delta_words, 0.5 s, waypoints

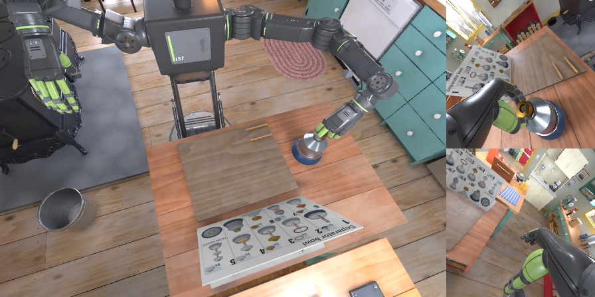R -388 444 389, 0 100 0, 19 0 -98, 96, tips 15 -12 123, 21 106 124, 4 106 125, -13 107 122, -28 104 102. L 376 663 395, 0 100 -1, 85 1 53, 30, tips 16 -23 124, 24 -69 125, 6 -68 125, -10 -43 56, -22 -42 51. Base. Camera 827, 1 90 44, 100 -1 0

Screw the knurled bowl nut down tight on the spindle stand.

R down 1 near 1 tipaway 0 L left 1 near 1 ccw 16 open 7t500504500i500496500m500496500r500500500l500500500 B500500500
